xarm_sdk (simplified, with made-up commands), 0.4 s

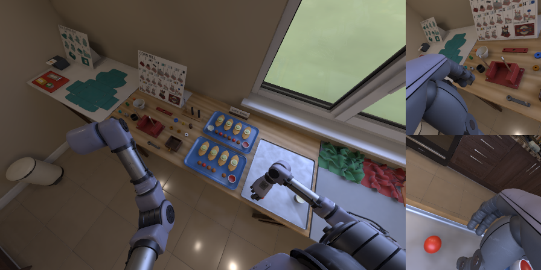R 163 -353 63, 0 0 -100, -36 93 0, 43, tips 15 18 124, 23 76 125, 5 76 125, -11 40 66, -27 38 59. L 608 165 390, 0 0 -100, -100 0 0, 96, tips 15 12 123, 26 -105 124, 5 -106 125, -16 -106 122, -40 -102 103. Base. Camera 219 -28 913, 44 -20 -88, -42 -91 0
right.set_servo_cartesian([163.2, -352.9, 63.5, -179.9, -0.1, -158.9])
right.set_gripper_position(383)
right.move_thumb(15.3, 17.6, 124.2)
right.move_index(23.1, 75.7, 125.1)
right.move_middle(5.0, 76.0, 125.3)
right.move_ring(-11.3, 40.2, 65.7)
right.move_little(-27.1, 37.7, 59.3)
left.set_servo_cartesian([607.8, 165.3, 390.2, 179.9, -0.1, -90.0])
left.set_gripper_position(850)
left.move_thumb(15.0, 12.0, 123.1)
left.move_index(25.9, -105.4, 124.4)
left.move_middle(5.0, -106.2, 125.3)
left.move_ring(-16.1, -106.3, 121.7)
left.move_little(-39.7, -102.0, 103.2)
base.move(0.0, 0.0, 0.0)

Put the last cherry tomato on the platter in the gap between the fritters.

right.set_servo_cartesian([127.3, -379.7, 56.0, -179.9, -0.1, -157.9])
right.set_gripper_position(386)
right.move_thumb(15.4, 18.0, 124.2)
right.move_index(23.1, 75.7, 125.0)
right.move_ring(-11.5, 40.1, 65.2)
right.move_little(-27.3, 37.7, 58.5)
left.set_servo_cartesian([608.0, 165.5, 390.3, 180.0, 0.0, -90.0])
